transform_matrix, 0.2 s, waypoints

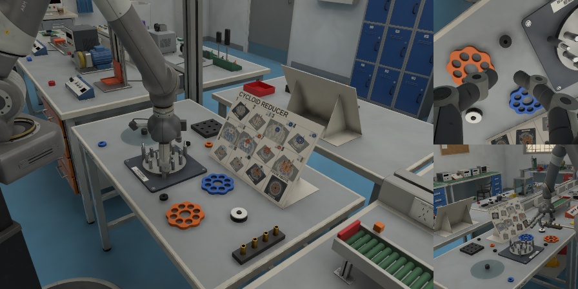R 348 -289 155, 6 4 -100, 86 51 7, 21, tips 0 -23 176, 30 124 157, 0 21 179, -30 122 159. Base. Camera -371 -853 722, 77 41 -48, 48 -88 2
matrix: -0.513 0.856 0.060 0.348 0.858 0.512 0.040 -0.289 0.004 0.072 -0.997 0.155; gripper: 0.021; thumb: 0.000 -0.023 0.176; index: 0.030 0.124 0.157; middle: 0.000 0.021 0.179; ring: -0.030 0.122 0.159
base: 0.000 0.000 0.000

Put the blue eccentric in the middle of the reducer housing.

matrix: -0.517 0.854 0.060 0.348 0.856 0.516 0.040 -0.287 0.004 0.072 -0.997 0.155; gripper: 0.023; thumb: 0.000 -0.026 0.176; middle: 0.000 0.024 0.179; ring: -0.030 0.125 0.156
